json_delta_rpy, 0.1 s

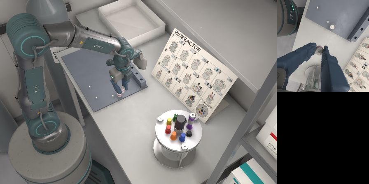R 382 -161 191, 0 2 -100, 97 -26 0, 21. Base. Camera -248 -668 1223, 50 34 -80, 56 -83 0

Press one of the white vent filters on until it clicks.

{"arm": {"position": {"x": -2.1, "y": -26.7, "z": 11.2}, "rotation": {"roll": -0.1, "pitch": 0.1, "yaw": -2.3}, "grip": 0.12}}
